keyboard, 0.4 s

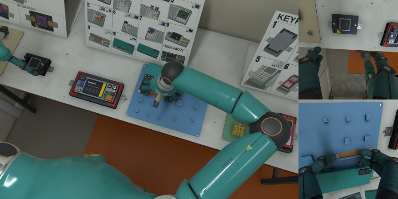R 17 927 339, -20 98 6, -92 -21 33, 54, tips 0 -36 134, 12 35 135, -12 35 135. L -472 804 399, 1 100 0, 96 -1 -29, 126, tips 0 75 145, 12 -74 147, -12 -74 147. Base. Camera 1794, -1 94 33, 100 1 0

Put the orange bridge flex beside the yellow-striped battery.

R> a8 r1 w3
